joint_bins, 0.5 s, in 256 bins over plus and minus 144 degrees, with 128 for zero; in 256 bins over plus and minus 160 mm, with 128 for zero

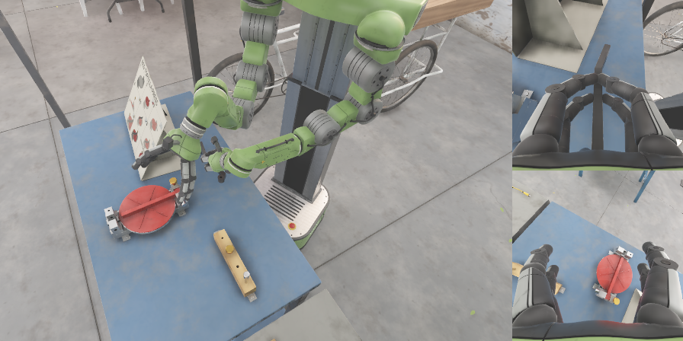R joints -20 31 35 78 112 129 -136, 692 -74 1126, 69 -14 -71, 3 -97 23, 126, tips 18 -74 147, 18 74 147, -18 74 147, -18 -74 147. L joints -25 -16 82 28 82 -104 42, 419 -169 891, -21 -74 -64, -96 28 0, 0, tips 18 5 144, 18 -6 143, -18 -12 147, -18 14 146. Torso joints 675. Base. Camera 940 370 1768, -52 -33 -79, -58 81 4

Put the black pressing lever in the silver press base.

128 128 128 128 128 128 128 255 128 128 128 128 128 128 128 128 128 128 128 128 128 128 128 128 128 128 128 0 128 128 128 128 128 128 128 128 128 128 128 128 128 127 133 130
